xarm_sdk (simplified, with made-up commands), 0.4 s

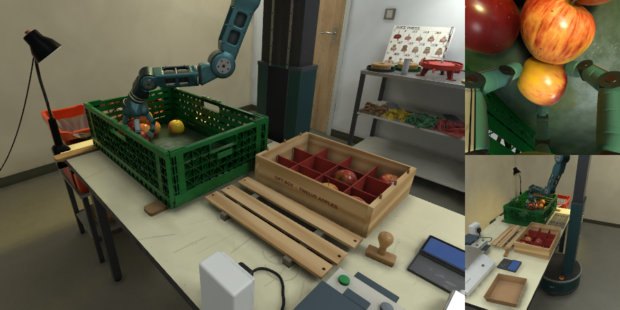R 454 -241 69, 0 0 -100, -54 84 0, 63, tips 0 -38 152, 34 20 152, -36 21 153. Base. Camera 893 797 532, -59 -67 -45, -75 67 0
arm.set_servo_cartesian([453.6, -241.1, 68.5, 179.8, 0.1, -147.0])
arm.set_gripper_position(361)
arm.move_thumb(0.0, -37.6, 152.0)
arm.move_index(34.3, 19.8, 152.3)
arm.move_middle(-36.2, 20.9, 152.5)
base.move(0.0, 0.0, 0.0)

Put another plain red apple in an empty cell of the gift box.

arm.set_servo_cartesian([457.3, -225.0, 122.4, 179.5, -0.8, -145.8])
arm.set_gripper_position(275)
arm.move_thumb(0.0, -23.4, 147.8)
arm.move_index(14.7, 8.6, 145.7)
arm.move_middle(-16.7, 9.8, 146.7)
base.move(-0.1, 0.0, 0.0)
